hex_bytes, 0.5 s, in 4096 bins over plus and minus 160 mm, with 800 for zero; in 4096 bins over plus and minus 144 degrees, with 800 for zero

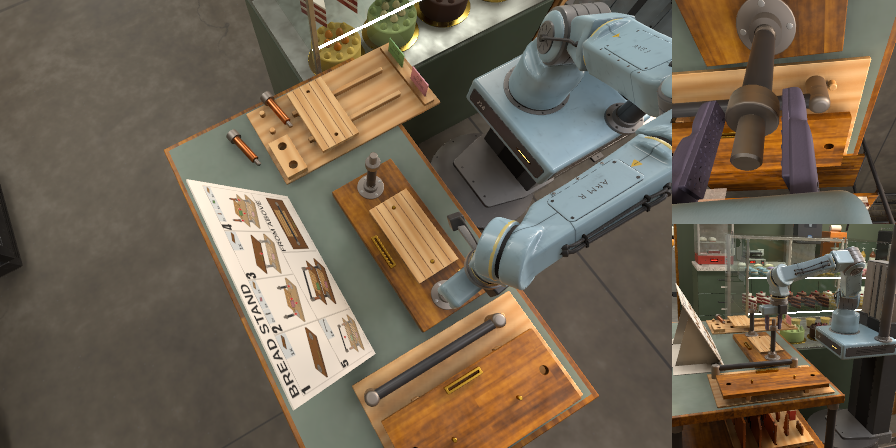R 211 695 123, 0 100 0, 81 0 59, 41. Base. Camera 853, -5 95 32, 100 5 0

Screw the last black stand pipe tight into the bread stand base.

8C87988038018035156E8800800800
